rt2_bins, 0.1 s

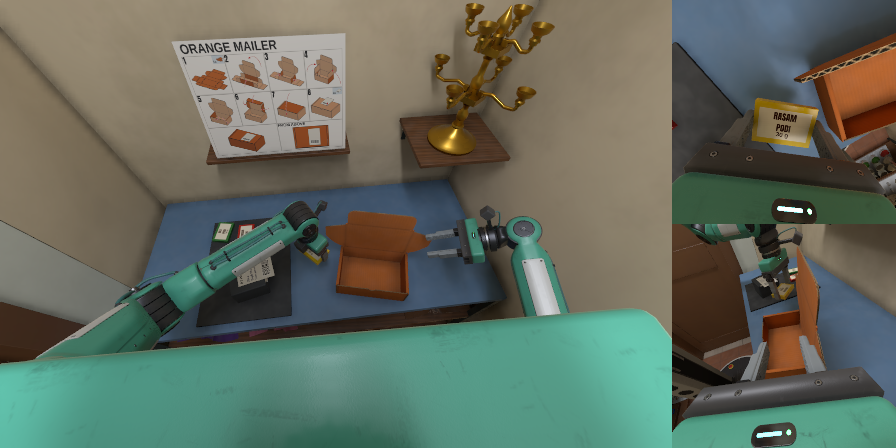R 445 -300 1091, 18 87 -47, 98 -20 0, 45. L 521 32 980, 11 -9 -99, -70 -71 -1, 83. Base. Head -5 56. Camera 126 -7 1702, 56 -5 -83, -8 -100 0

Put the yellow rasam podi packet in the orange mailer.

0 128 128 128 128 128 128 150 118 111 127 128 128 142 86 128 128 128 128 128
